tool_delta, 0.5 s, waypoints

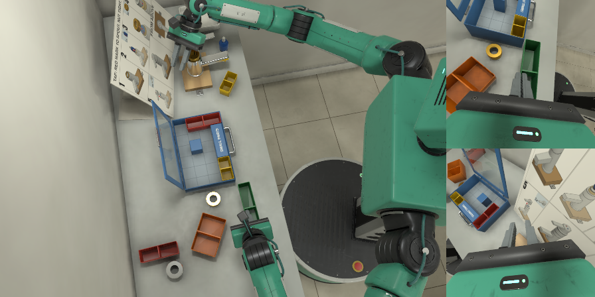R -144 1145 693, -32 71 -62, -89 0 47, 21. L 72 1215 215, -11 75 65, 97 -5 23, 2. Base. Camera 1296, 0 94 33, 100 0 0

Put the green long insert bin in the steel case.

R500501500 L597457544499501501498 B500500500
